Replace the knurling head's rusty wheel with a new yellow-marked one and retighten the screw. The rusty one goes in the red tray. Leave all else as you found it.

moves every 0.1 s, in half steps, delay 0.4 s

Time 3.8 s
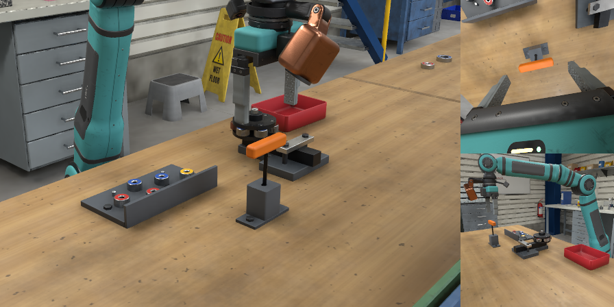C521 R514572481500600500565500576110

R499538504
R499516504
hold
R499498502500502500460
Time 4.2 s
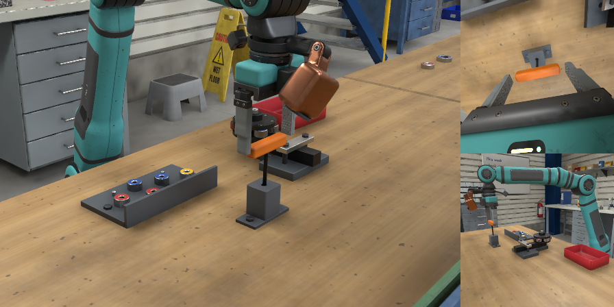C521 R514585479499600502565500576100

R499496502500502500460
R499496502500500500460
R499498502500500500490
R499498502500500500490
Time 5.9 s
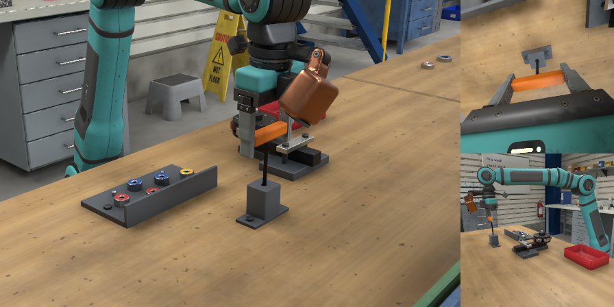C521 R514584479499600502565499576083

R497458615498546501500
R494466618498548499500
R496468621500548500500
R496472621500548500500
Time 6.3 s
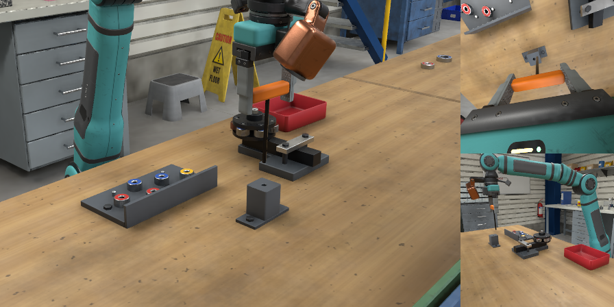C521 R514569486499600502573500568083

R496474621500548500500
R494478620500548500500
R493480622500548500500
R495484623500548500500
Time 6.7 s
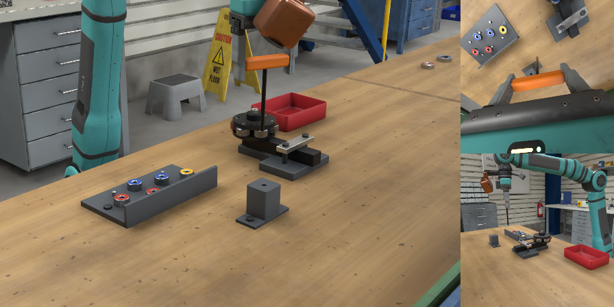C521 R514564503499600500587501549083

R494490618498548499500
R496498611499544498500
R496510588501534498500
R497520559501530498500
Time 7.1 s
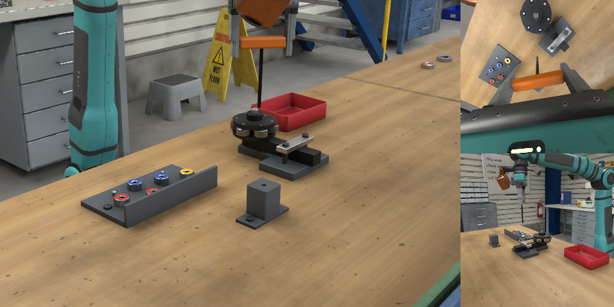C521 R513560523499600500597501523083

R498520531502554501500
R499512512500586500500
R497506505500612500500
R498502501500622500500
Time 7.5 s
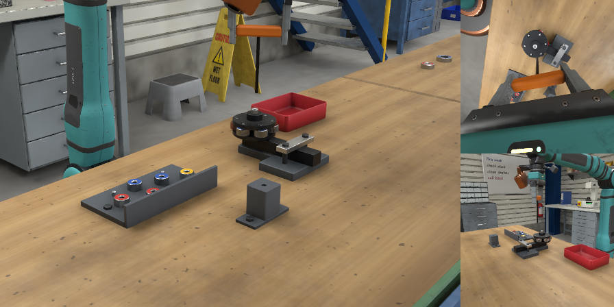C521 R512559544500600499600500494083

R498502501500626500500
R499502502500626500500
R499502502500626500500
R498502501500618500500
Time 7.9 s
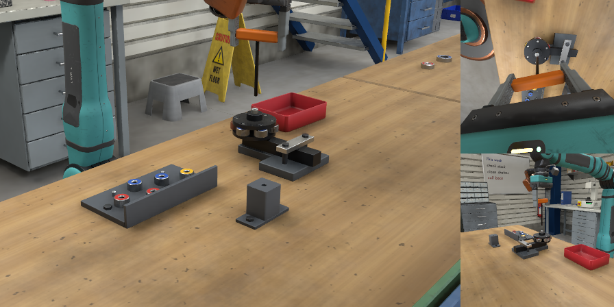C521 R512562547500600500592500461083

R498500501500584500500
R498500499500546500500
hold
hold
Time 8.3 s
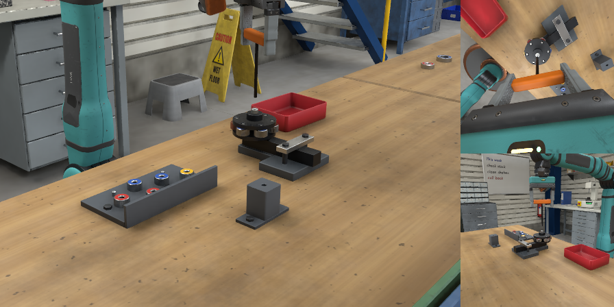C521 R512563547500600500535500406083

hold
hold
hold
hold
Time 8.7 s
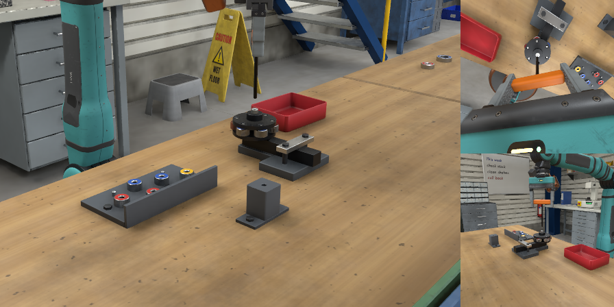C521 R512564547500600500498500400083

hold
R496498501
hold
hold
R498496501500502500500
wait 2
R500512500500484500500
R502524499500468500500
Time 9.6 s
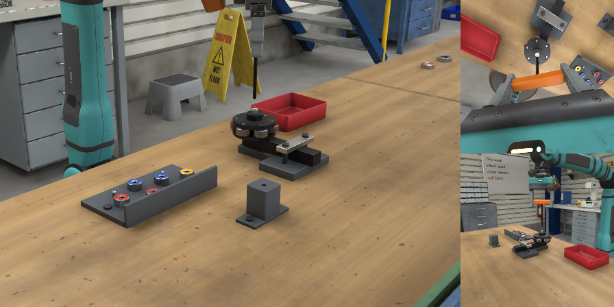C521 R512564547500600500498500400083

R502526501500450500500
R500516500500444500500
R499508502500456500500
R498508501
